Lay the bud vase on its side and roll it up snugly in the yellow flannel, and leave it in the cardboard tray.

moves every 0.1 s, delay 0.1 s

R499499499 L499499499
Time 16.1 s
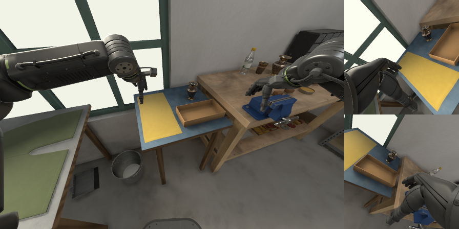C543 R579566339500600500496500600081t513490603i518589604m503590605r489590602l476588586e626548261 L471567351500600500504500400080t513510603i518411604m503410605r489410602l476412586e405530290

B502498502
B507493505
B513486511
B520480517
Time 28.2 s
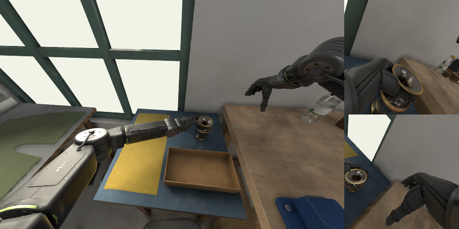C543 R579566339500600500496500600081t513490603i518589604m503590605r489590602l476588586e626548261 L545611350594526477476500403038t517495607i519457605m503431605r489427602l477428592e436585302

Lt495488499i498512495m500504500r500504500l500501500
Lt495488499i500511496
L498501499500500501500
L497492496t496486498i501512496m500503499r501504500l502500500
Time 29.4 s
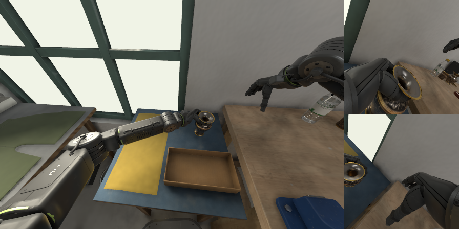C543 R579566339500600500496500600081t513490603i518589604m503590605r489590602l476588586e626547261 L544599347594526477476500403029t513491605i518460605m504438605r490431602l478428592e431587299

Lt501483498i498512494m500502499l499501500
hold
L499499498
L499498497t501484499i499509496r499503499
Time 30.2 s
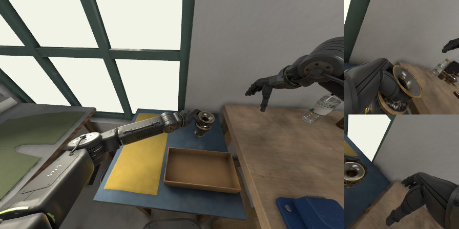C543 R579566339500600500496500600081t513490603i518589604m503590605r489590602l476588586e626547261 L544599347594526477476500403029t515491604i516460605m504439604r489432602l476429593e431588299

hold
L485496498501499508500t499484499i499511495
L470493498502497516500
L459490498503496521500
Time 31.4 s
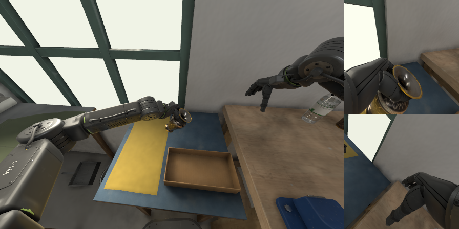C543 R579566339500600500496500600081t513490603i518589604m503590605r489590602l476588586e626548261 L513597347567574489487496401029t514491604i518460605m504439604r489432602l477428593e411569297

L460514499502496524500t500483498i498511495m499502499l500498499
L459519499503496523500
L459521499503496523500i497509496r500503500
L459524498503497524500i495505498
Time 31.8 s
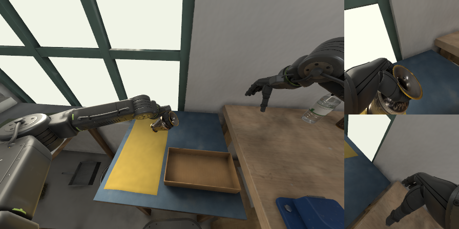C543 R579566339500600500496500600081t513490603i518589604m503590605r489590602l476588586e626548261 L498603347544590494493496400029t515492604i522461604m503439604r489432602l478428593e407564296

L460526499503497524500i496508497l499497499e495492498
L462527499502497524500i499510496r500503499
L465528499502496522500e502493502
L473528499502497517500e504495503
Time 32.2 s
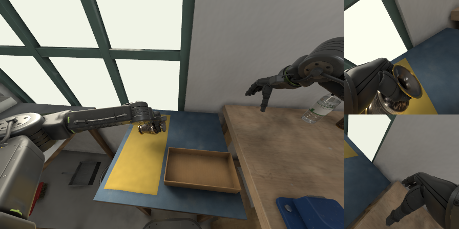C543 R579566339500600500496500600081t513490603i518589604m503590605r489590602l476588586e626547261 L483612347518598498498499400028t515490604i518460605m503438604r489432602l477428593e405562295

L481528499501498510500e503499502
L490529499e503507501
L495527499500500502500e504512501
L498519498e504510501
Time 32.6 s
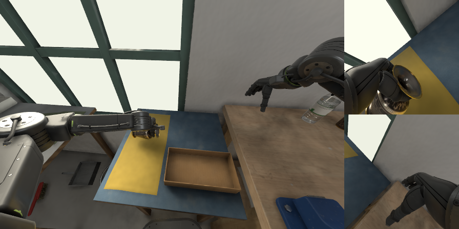C543 R579566339500600500496500600081t513490603i518589604m503590605r489590602l476588586e626548261 L475623347503600500501500400028t515490604i518460605m503438604r489432602l477428592e405562295

hold
hold
L500499499
hold
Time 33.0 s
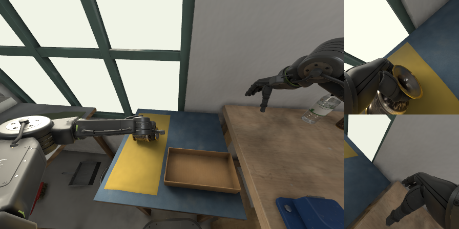C543 R579566339500600500496500600081t513490603i518589604m503590605r489590602l476588586e626548261 L475629346502600500501500400028t515490604i518460605m503438604r489432602l477428592e406565295

hold
L499501499
L499503499
L499504499t498484499i498511495m501504499r501503500
L499505499
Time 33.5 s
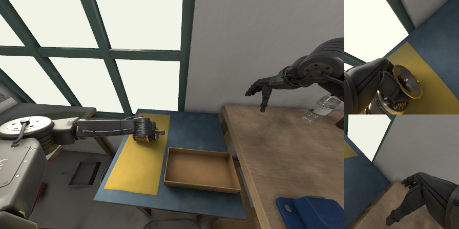C543 R579566339500600500496500600081t513490603i518589604m503590605r489590602l476588586e626548261 L475629347502600500501500400028t515490604i518460605m503438604r489432602l477427592e406565295

L499499499
L499498499
hold
hold
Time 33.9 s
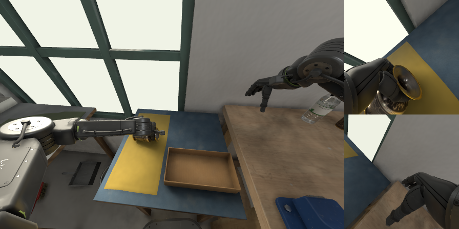C543 R579566339500600500496500600081t513490603i518589604m503590605r489590602l476588586e626548261 L475630347502600500501500400028t514491604i517460605m504439604r490433602l477427592e406565295

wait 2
Lt500484499i500510496m500502500l500499500
Lt500493500i500504498m500501500r500501500
Lt500501500i500499500m500500499r500499500
Lm500499500
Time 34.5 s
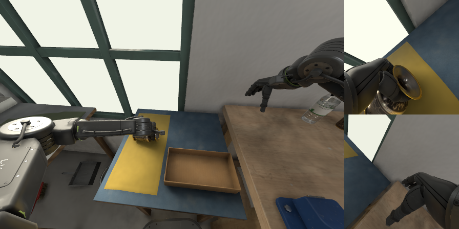C543 R579566339500600500496500600081t513490603i518589604m503590605r489590602l476588586e626548261 L475630347502600500501500400028t514491604i515461604m504439604r490432602l477426592e406565295

Lt500502500i500498501m500498500r500498500l500499500
Lt500502500i500497501m500498500r500498500l500498499
Lt500504500i500496500m500496500r500496500l500496499
Lt499509500i500485500m500490501r500491500l500492497
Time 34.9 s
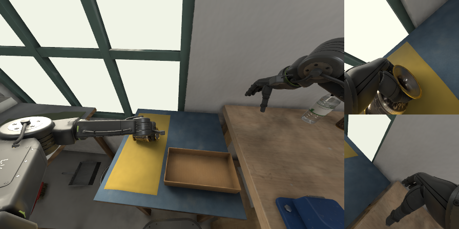C543 R579566339500600500496500600081t513490603i518589604m503590605r489590602l476588586e626548261 L475629347502600500501500400034t514494604i516457606m504437604r489430602l477425592e406565295

Lt499515499i501471498m500485501r500487500l500489495
Lt499519497i501466498m500482501r500485500l500486492
Lt499516495i501467498m500481499r500485497l500485490
Lt499515492i501475497m500482496r500483494l498484488
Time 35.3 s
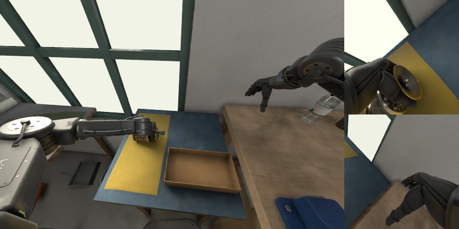C543 R579566339500600500496500600081t513490603i518589604m503590605r489590602l476588586e626548261 L475629347502600500501500400069t513509603i517432605m504422605r489417602l478416588e406565295

Lt500510493m500490497r500489495
Lt500504497m500497499r500496498l499494495
L499500499t502498501m500501501r500502501
Lt502496503r500504503l500499499
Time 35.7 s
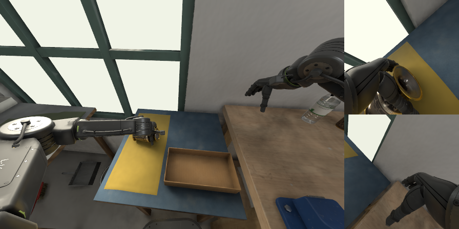C543 R579566339500600500496500600081t513490603i518589604m503590605r489590602l476588586e626548261 L475629347502600500501500400080t513524596i517408602m503406602r489402597l476403579e406565295

Lt498495503m500501501r500504503l500501500
Lt500495503r500503502l500502502
hold
Lt502497501l499501501
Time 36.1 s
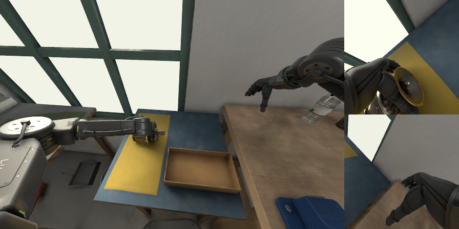C543 R579566339500600500496500600081t513490603i518589604m503590605r489590602l476588586e626548261 L475630347502600500501500400080t512518600i518408602m503407604r489406600l477405580e406565295

L500499499t500498501l500503502
L500492499l500504503
L500482499t499499500
L500470499
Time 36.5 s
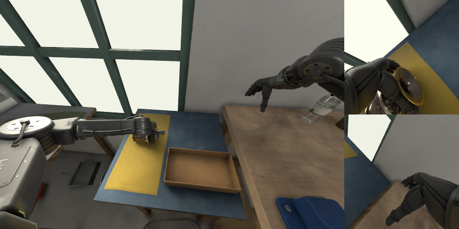C543 R579566339500600500496500600081t513490603i518589604m503590605r489590602l476588586e626548261 L475628347502600500501500400080t513515601i518408602m503407604r489407600l477408583e406565295

L500461499t500499500
L499454499e498469501
L499451499t500500501e499457500
L499461499e501461500
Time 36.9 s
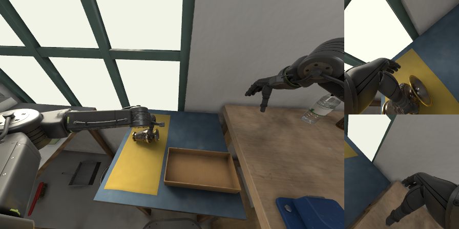C543 R579566339500600500496500600081t513490603i518589604m503590605r489590602l476588586e626548261 L475614347502600500501500400080t513514601i518408602m503407604r489407600l476409584e405559295

L499478499
hold
hold
hold
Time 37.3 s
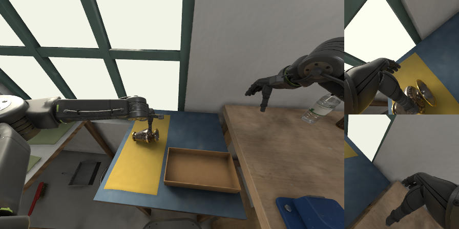C543 R579566339500600500496500600081t513490603i518589604m503590605r489590602l476588586e626548261 L475606347502600500501500400080t513514602i518408602m503407604r489407600l476409584e404548295

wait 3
L500499500
hold
hold
L499500499
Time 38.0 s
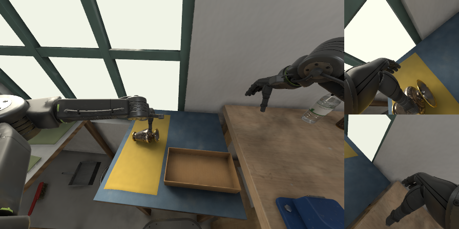C543 R579566339500600500496500600081t513490603i518589604m503590605r489590602l476588586e626548261 L475606347502600500501500400080t513514602i518408602m503407604r489407600l476409584e405548295

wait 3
Lt500499500i499501501m500509500r500503501
Lt500498500i498502501m500530495r500522501l501511505
Lt500498501i496503501m501551474r501551485l503538504
Lt500498501i496503501m502544461r502553463l506555484
Lm502524466r502534458l504544465
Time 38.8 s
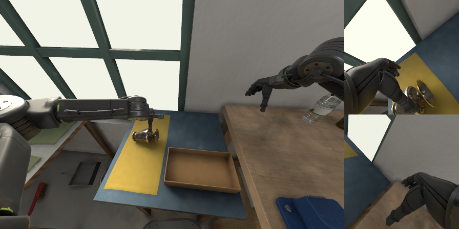C543 R579566339500600500496500600081t513490603i518589604m503590605r489590602l476588586e626548261 L475606347502600500501500400075t513512602i515409603m503440597r490433600l478424590e405549295

Lm501506483l503519464
Lm500501494l501503482
Lr500500495
Ll500500497
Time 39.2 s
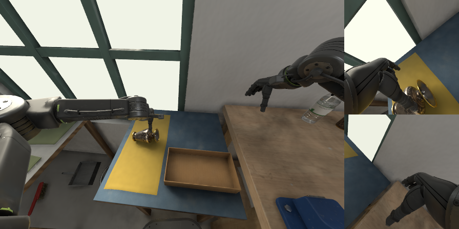C543 R579566339500600500496500600081t513490603i518589604m503590605r489590602l476588586e626548261 L475606347502600500501500400061t513511603i513411604m505463564r492467559l482467553e405549295

Rm500499500 Lr500500498l500500498
Ri498500500m500487500r500493501l500499501 Lr500500499
Ri497500500m500460488r500468497l501483506 Ll500500499
Ri496500500m501454471r501447475l505456499
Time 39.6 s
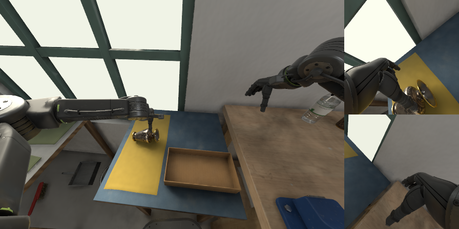C543 R579566339500600500496500600081t513490603i517589604m503586605r489588602l476588586e626548261 L475606347502600500501500400061t513511603i513411604m505463562r492467556l482467551e405549295

Ri497500500m502465461r502455458l506448476
Rm502485469r501477462l504465460
Rr501496479l501489469
Rr500499494l500501486
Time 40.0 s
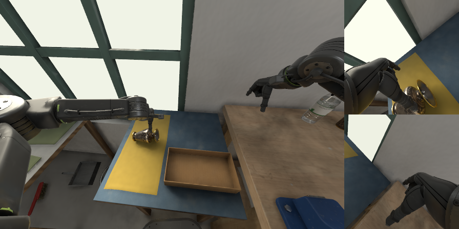C543 R579566339500600500496500600061t513490603i513589604m505538568r491534565l482532566e626548261 L475606347502600500501500400061t513511603i513411604m505463562r492467556l482467550e405549295

Rr500500498l500500496
Rr500500496l501500497
Rr501500498l500500498
Rr500500498
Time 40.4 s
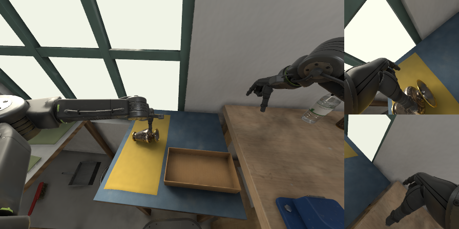C543 R579566339500600500496500600061t513489603i513589604m505537563r491533558l482533552e626548261 L475606347502600500501500400061t513511603i513411604m505463562r492467556l482467550e405549295

Rl500500499
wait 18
R482509507500499500500t500503501i500498501 L492501509500502500500t500492502i500508502
R464519515t500508501i500492501e488493528 L485504518500504500500t500487502i500513502
R451526521500498500500t500511501i500489501e484492536 L480506526500506500500t500484501i500516501
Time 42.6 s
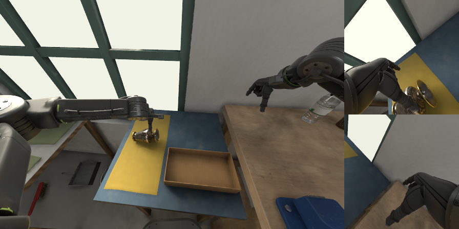C543 R578567340500600500495500600060t513490603i513589604m505537563r491533556l482533550e625547262 L475606348502600500500500400059t513509603i513413604m505463562r492467556l482467550e404549295

R448527523500498500500t500512500i500488500e480487538 L479507527500506500500i500512500
R449527522501497500500t500511500 L479506527501506501500t500491500i500510500
R450526521t500512500i500492499 L479505526501506501500t500489500i500510500
R450527521501498500500i500488500 L479505526501506500500t500495500i500505500
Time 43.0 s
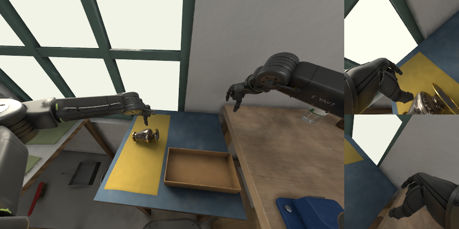C543 R561577348500600499493501600039t513504604i513574605m505537563r491533556l482533550e619544275 L468609357501600499493499400034t513493605i513430606m505463562r492467556l482467550e403550293

R449527522501498501500i500494500 L479506526501506500500i500504500
R449528522501498501500t500503500i500495500 L479506526501506500500t500498500
R449527522501498501500t500502500i500497500 L480506526501506500500t500497500
R449527522501498500500t500503500e458506537 L480506526501506500500i500504499
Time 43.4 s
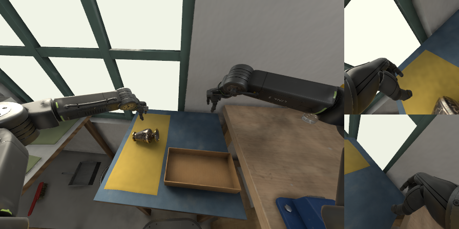C543 R543587356500600499490501600026t513512605i513565605m505537563r491533556l482533550e608545289 L460611367501600499485500401025t513487605i513437606m505463562r492467556l482467550e402552293

R449527522501497500500t500504500i500496500r500501499 L480505526501506501500t500491498i501510498m500500498r500500498l500500499
R450528522t501519496i501482496m500500498r500500498l500500499 L481506525501506501500t500499500i500499500m500500501r500499500l501500500
R450528522501498501500t500504500i500496500m500500499r500500499l501500500 L484508523501506501500i499497501m500500501
R450528522501498501500t499497501i499505501m500500501 L487510521i499495501m500500501r500500501
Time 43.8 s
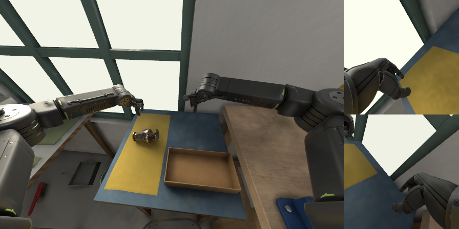C543 R525597364501600499487501599015t513519604i513557605m505537562r491534555l482533550e593548301 L453614377500600500477500403015t513481604i513443605m505463561r492466555l482467550e404555294

R450527522501498501500m500500501r500500501l500500501 L490512518500503500500
R450527522501498500500t500495500 L493514515
R451527522501498500500 L497516513e517510510
R456528521501498500500 L499518511
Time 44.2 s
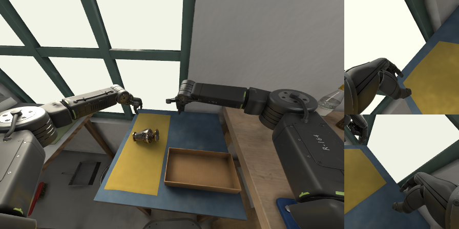C543 R507607372500600499485501599020t512517605i512562606m506537562r491533556l482533550e575553310 L449619384500600499473499404021t513484605i513438606m505463563r492466556l483467550e408559297

R463529521501498501500 L500519510
R475531520 L501519508
R486533518 L502517506
R495533516 L502515503
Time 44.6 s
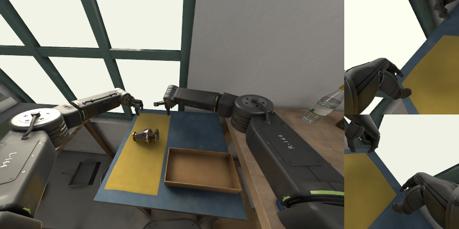C543 R493617380500600498483502598021t513516604i512562606m506537562r491533556l482533550e558560312 L449625388500600499473499404021t513484605i513438606m505463563r492466556l483467550e414562299

R500532513 L502512501
R502528508 L501511499
R502523503 L501510499
R501513500
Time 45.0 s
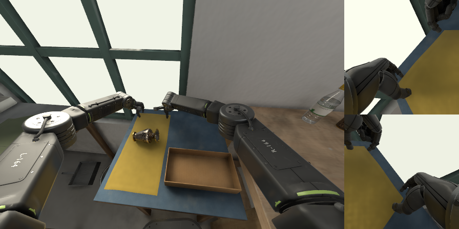C543 R492629385500600499482501598021t513516604i512562606m506537562r491533556l482533550e550567311 L449631389500600499473499404021t513484605i513438606m505463563r492466556l483467550e416566300

R501506499501500500500 L501503498
hold
hold
hold
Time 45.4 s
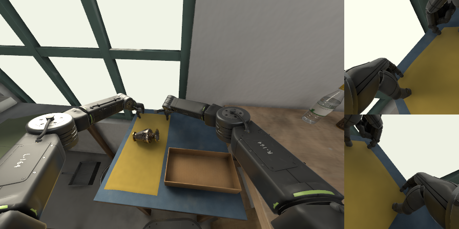C543 R492633386500600500482500598021t513516604i512562606m506537562r491533556l482533550e548569311 L449633390500600500473500404021t513484605i513438606m505463563r492466556l483467550e417567300

hold
hold
R502498498 L502498498
R502498497i500501499
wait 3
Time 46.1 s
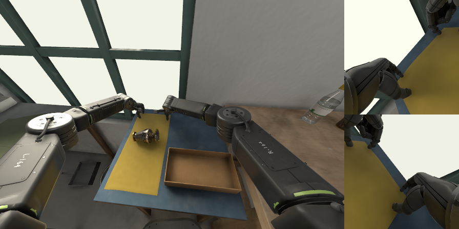C543 R492633385500600500482500598021t513516604i512563605m506537562r491533556l482533550e549569311 L449633390500600499473500404021t513484605i513438606m505463563r492466556l483467550e417567300

hold
R501500499i500499501 L501500498
R501501499 L501501498
R501502498 L501502498
R501503498 L501503499
R501504498 L501504499
